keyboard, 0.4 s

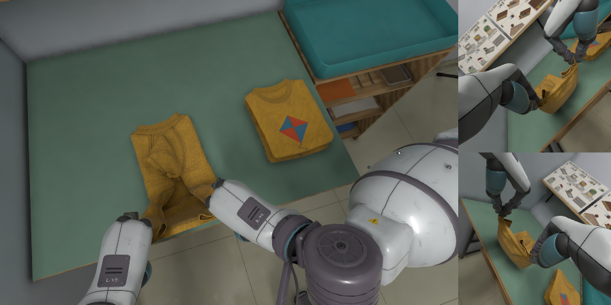R 6 519 99, -13 96 25, -74 -26 62, 0, tips 19 48 154, 25 64 155, 6 62 154. L -147 518 39, -12 96 25, 1 25 -97, 0, tips 15 -51 153, 27 -65 155, 6 -63 155. Base. Camera 721, 2 93 38, 100 -2 0

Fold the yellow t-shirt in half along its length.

R> d17 f32 s43 k2 l1 L> d17 f31 s42 k2 l1
